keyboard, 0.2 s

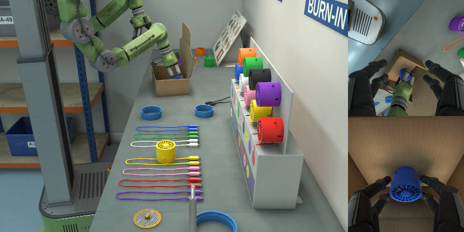R 7 571 1616, 34 94 4, -14 0 99, 61, tips 19 -39 147, 18 38 147, -18 32 146, -18 -33 147. L -138 418 1743, 27 96 -8, 74 -16 65, 81, tips 19 48 147, 18 -49 147, -18 -49 147, -18 49 147. Base. Camera 608, -1 43 90, 100 2 0

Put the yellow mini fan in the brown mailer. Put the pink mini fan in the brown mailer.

R> x1 thumb 0 1 0 index 0 -1 0 middle 0 4 0 ring 0 -3 0
